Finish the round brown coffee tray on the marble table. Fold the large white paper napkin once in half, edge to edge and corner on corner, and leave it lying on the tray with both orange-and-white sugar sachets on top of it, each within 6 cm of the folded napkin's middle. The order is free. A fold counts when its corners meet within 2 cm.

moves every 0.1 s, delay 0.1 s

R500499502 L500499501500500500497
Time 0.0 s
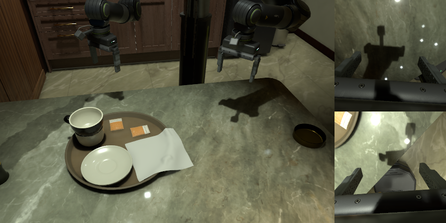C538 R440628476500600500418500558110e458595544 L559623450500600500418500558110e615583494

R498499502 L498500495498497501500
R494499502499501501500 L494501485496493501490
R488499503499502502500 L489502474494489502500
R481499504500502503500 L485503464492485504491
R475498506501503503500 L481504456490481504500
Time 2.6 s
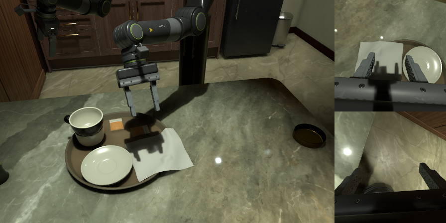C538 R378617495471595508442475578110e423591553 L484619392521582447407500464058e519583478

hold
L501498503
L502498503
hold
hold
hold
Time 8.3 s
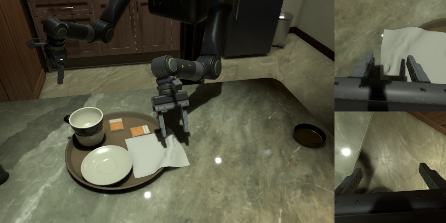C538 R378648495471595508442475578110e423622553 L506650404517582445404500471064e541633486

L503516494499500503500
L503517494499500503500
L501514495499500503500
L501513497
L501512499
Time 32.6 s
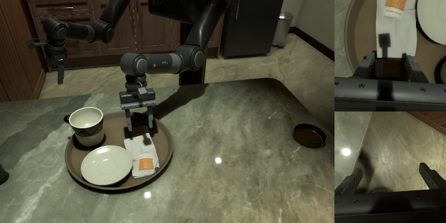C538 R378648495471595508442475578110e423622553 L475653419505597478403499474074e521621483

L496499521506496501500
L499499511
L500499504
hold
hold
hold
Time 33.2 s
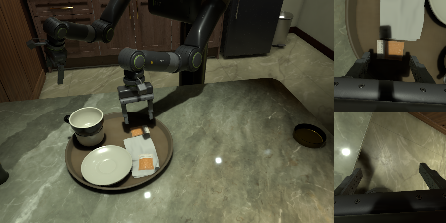C538 R378648495471595508442475578110e423622553 L474653425505598483404500471075e520622484

hold
L500500500
hold
L501499500
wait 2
L501506500
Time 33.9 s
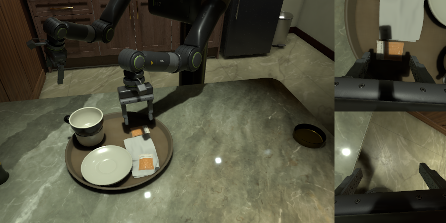C538 R378648495471595508442475578110e423622553 L474653424505598483404500471075e520622484

L501514499
L502517499
L502515500
L501512500
L501509500
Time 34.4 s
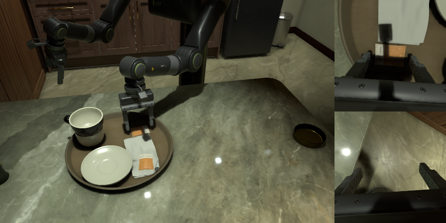C538 R378648495471595508442475578110e423622553 L474661423505598483404500471075e520624485

L501507500
L501506500
L500503501
L501502501
hold
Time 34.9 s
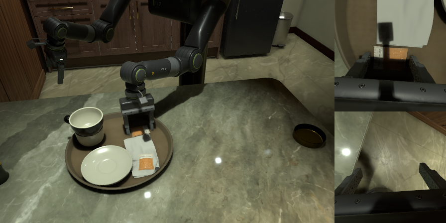C538 R378648495471595508442475578110e423622553 L474664423505598483404500471075e520624485

L501502501500500500477
hold
hold
hold
hold
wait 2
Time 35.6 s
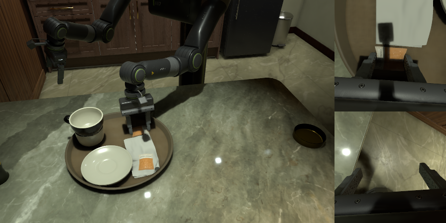C538 R378648495471595508442476578110e423622553 L474664423505598483404500471053e520624485

hold
L501500501
L501492502
L501482503
L500478503
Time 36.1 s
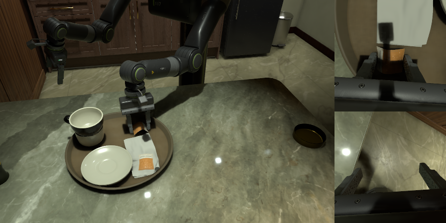C538 R378648495471595508442475577110e423622553 L474661423505598483404500471052e520623485

L500481503
L500489502
hold
hold
L502499491500502500500
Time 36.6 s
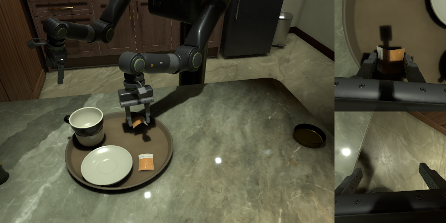C538 R378648495471595508442475578110e423622553 L474656424505598483404500471052e520622484

L502499481499504500500
L502499472498506500500
L503500466497507499500
L503502467497507499500
L502505473497506500500
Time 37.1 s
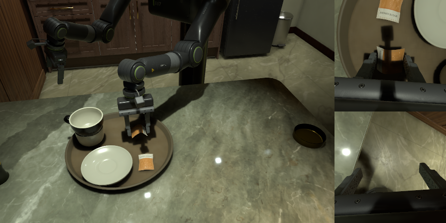C538 R378648495471595508442475578110e423622553 L475657406504598479402501483052e519611476

L502509485
L501511495
L501510500
L501507501499501500518
L501505502
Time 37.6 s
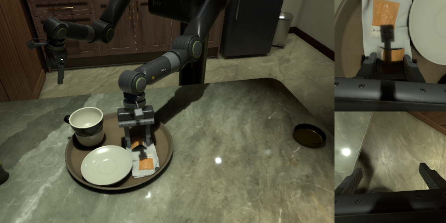C538 R378648495471595508442475578110e423622553 L475662403504597478401500485052e518607474

L501501502500500500500
L501498502
hold
hold
hold
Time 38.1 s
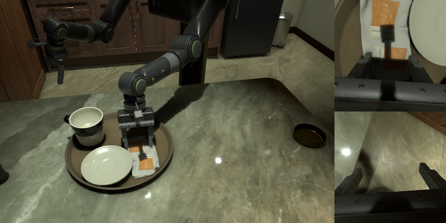C538 R378648495471595508442475578110e423622553 L475663403504597478401500485070e517607474

hold
hold
hold
L502498504
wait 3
L501490504
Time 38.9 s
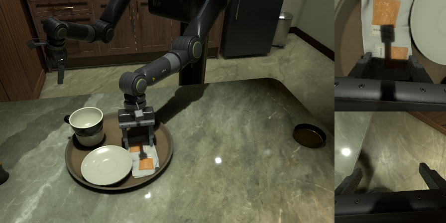C538 R378648495471595508442475578110e423622553 L475663403504597478401500485070e518608475

L502480506500500501520
L506472512498500502500
L511469519496500502540
L516468525494500503500
L518469529493500504500
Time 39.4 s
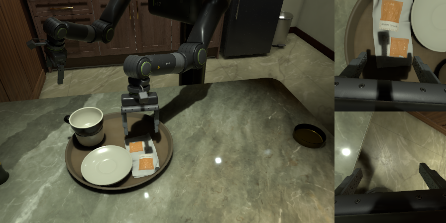C538 R378648495471595508442475578110e423622553 L479648411500596472401495485103e525619479

L517473528494500503500
L514478523495499503500
L510485516497499502500
L507490511498500501500
L504494506
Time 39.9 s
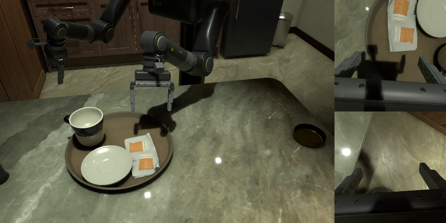C538 R378648495471595508442475578110e423622553 L486638421495593464402489485110e532628484

hold
L500499501
hold
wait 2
L500499500
L499499500
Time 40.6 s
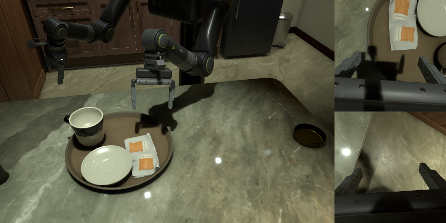C538 R378648495471595508442475578110e423622553 L486637422495593464402489485110e532628483

hold
hold
hold
hold
hold
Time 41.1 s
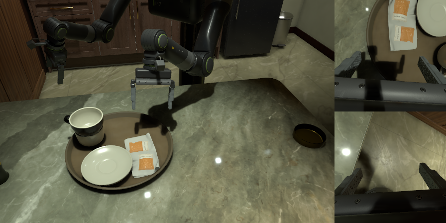C538 R378648495471595508442475578110e423622553 L486637422495593464402489485110e532628483

hold
hold
hold
hold
hold
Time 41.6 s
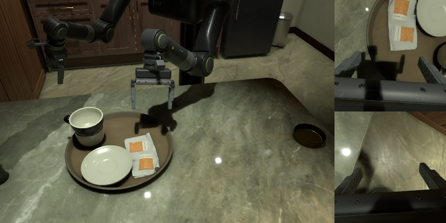C538 R378648495471595508442475578110e423622553 L486637422495593464402489485110e532628483

done
